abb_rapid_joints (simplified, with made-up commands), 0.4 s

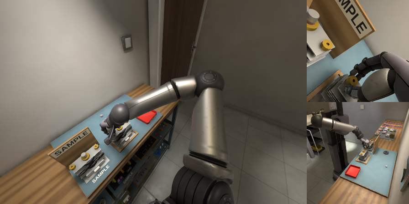R joints 138 54 41 128 74 44 -122, 460 -111 122, 0 0 -100, 94 33 -1, 16, tips 13 25 104, 20 54 105, 6 53 105, -8 37 47. Torso joints 765. Base. Camera 111 -60 584, 54 -51 -67, -69 -73 0
MoveAbsJ [138.1,53.9,40.5,127.6,74.1,44.1,-121.8], v10, fine, tool0;
g_MoveTo 16.3;
Set_thumb [13.0,24.9,104.1];
Set_index [19.9,54.4,104.9];
Set_middle [5.7,53.2,105.2];
Set_ring [-8.3,36.5,46.5];
Set_torso [764.6];
Set_base [0.0,0.0,0.0];

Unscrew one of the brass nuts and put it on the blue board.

MoveAbsJ [138.1,53.6,40.7,127.8,73.6,44.9,-119.8], v10, fine, tool0;
g_MoveTo 23.1;
Set_thumb [13.0,21.9,104.1];
Set_index [20.0,57.1,105.0];
Set_middle [5.5,57.2,105.2];
Set_ring [-8.2,35.5,50.5];
Set_base [-0.2,0.1,0.0];
